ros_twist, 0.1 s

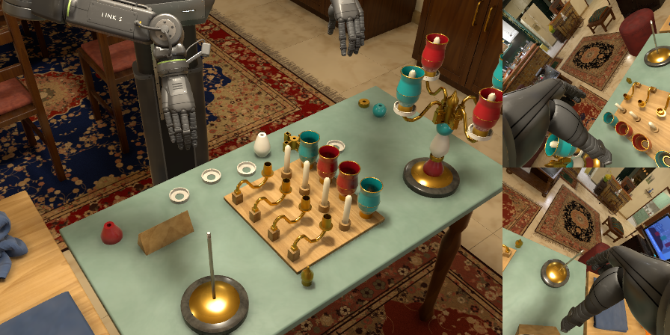R 573 -24 369, 0 0 -100, 100 0 0, 81, tips 13 -10 103, 18 89 104, 3 90 105, -11 90 102, -24 88 86. L 444 355 452, 0 0 -100, -100 0 0, 81, tips 13 10 103, 18 -89 104, 3 -90 105, -11 -90 102, -24 -88 86. Base. Camera 1504 -122 1090, -72 18 -67, 25 97 -1

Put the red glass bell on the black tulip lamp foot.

right_twist: {linear: {x: 0.013, y: -0.002, z: -0.007}, angular: {x: 0.00, y: 0.00, z: 0.00}}
right_gripper: {position: 0.081}
right_thumb: {thumb_x: 0.000, thumb_y: 0.000, thumb_z: 0.000}
right_index: {index_x: 0.000, index_y: 0.000, index_z: 0.000}
right_middle: {middle_x: 0.000, middle_y: 0.000, middle_z: 0.000}
right_ring: {ring_x: 0.000, ring_y: 0.000, ring_z: 0.000}
right_little: {little_x: 0.000, little_y: 0.000, little_z: 0.000}
left_twist: {linear: {x: 0.017, y: -0.003, z: -0.004}, angular: {x: 0.00, y: 0.00, z: 0.00}}
left_gripper: {position: 0.081}
left_thumb: {thumb_x: 0.000, thumb_y: 0.000, thumb_z: 0.000}
left_index: {index_x: 0.000, index_y: 0.000, index_z: 0.000}
left_middle: {middle_x: 0.000, middle_y: 0.000, middle_z: 0.000}
left_ring: {ring_x: 0.000, ring_y: 0.000, ring_z: 0.000}
left_little: {little_x: 0.000, little_y: 0.000, little_z: 0.000}
cmd_vel: {linear: {x: 0.202, y: -0.082}, angular: {z: -0.38}}
